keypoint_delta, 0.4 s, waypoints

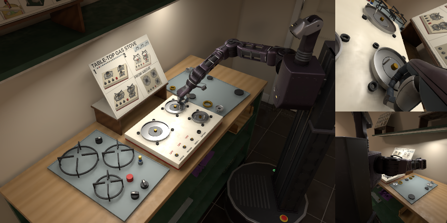R 86 1021 1306, -1 100 0, -92 -1 -39, 0, tips 14 33 90, 16 43 91, 6 38 53, -9 35 47, -18 35 43. Base. Camera 1873, 0 64 77, 100 0 0

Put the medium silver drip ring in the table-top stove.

R500501501505500502496500498t500493500i499506500m500500500r500499500l500500500 B500500500
